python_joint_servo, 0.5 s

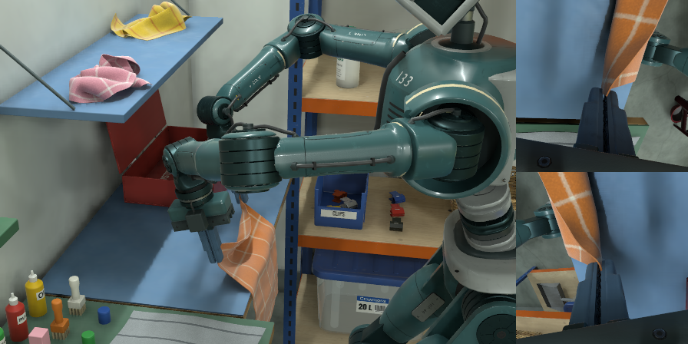R joints 94 25 -114 84 -71 77 -38, 450 -122 74, -27 0 -96, 96 1 -27, 2. L joints 93 28 -113 86 -73 77 -36, 447 130 75, -26 0 -97, -97 0 26, 2. Torso joints 381. Base. Camera 150 1269 799, 17 -89 -42, -98 -19 0
right.servo_j([1.635, 0.442, -1.996, 1.475, -1.237, 1.340, -0.655])
right.gripper.move(0.002)
left.servo_j([1.622, 0.482, -1.967, 1.507, -1.270, 1.350, -0.631])
left.gripper.move(0.002)
torso.move(0.381)
base.move(0.000, 0.000, 0.000)

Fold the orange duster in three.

right.servo_j([1.540, 0.310, -1.992, 1.137, -1.254, 1.324, -0.833])
right.gripper.move(0.000)
left.servo_j([1.530, 0.355, -1.956, 1.185, -1.301, 1.330, -0.799])
left.gripper.move(0.000)
torso.move(0.387)
